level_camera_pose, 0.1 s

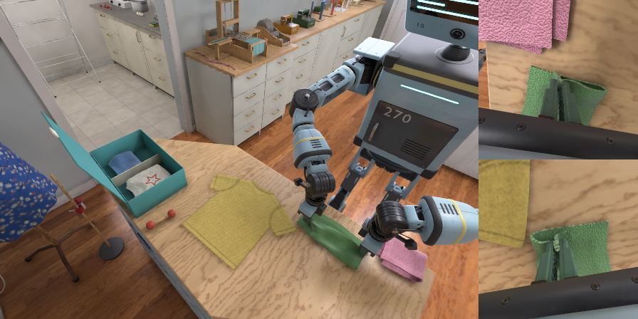R 263 792 489, 0 100 1, 69 -1 72, 6. L 432 790 361, 1 100 0, -70 0 -72, 5. Base. Camera 818, 0 70 71, 100 0 0
R566698372500600501569499572006 L608698340501600500430500428005 B500500500

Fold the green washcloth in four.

R565699372500600501569500572005 L608699340501600500431501428005
